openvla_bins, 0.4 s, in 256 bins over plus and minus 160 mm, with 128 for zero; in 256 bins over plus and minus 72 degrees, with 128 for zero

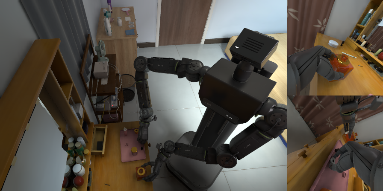R -14 293 1122, -34 66 67, 16 74 -65, 9, tips 12 24 104, 13 55 105, 5 36 62, -8 34 55, -18 33 50. L 0 426 968, -90 36 23, -13 -74 66, 52, tips 13 -10 105, 17 -75 107, 3 -74 106, -10 -75 102, -23 -72 92. Base. Camera 1805, 0 -66 -75

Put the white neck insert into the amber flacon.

128 118 80 128 121 120 0 129 135 126 130 121 126 128 128 125 128 128 126 128 128 127 128 128 128 128 128 128 117 128 128 128 128 128 128 128 128 128 128 128 128 128 128 128 128 128 128
